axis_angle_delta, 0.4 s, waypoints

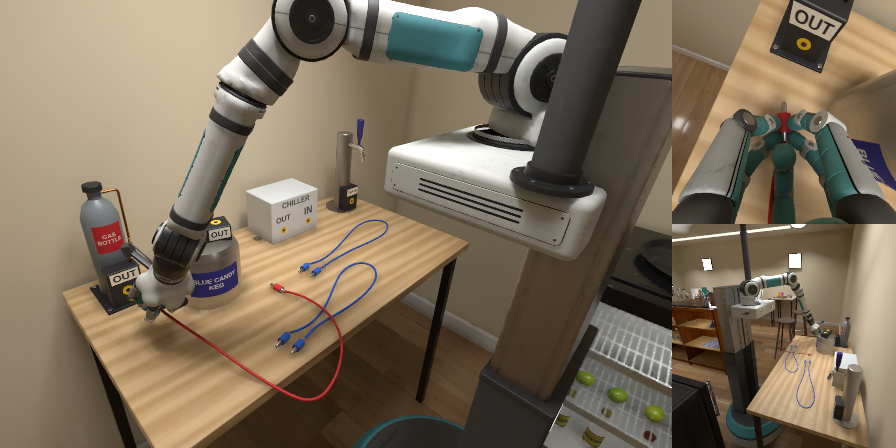R 534 475 72, 53 7 -84, -42 -84 -34, 19, tips 0 -20 147, 19 -6 147, 7 9 145, 12 -17 93, -9 -3 144. Base. Camera -162 668 606, 61 -65 -45, -71 -70 5

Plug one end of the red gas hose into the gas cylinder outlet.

position: 5.6 1.1 -1.5; rotation: 0.42 -0.48 -0.77 17.5; gripper: 0.4; thumb: 0.0 0.0 0.0; index: 0.0 0.0 0.0; middle: -0.8 -0.8 -0.7; ring: 0.0 0.0 0.1; little: 1.0 0.5 -0.7
base: 0.0 0.0 0.0
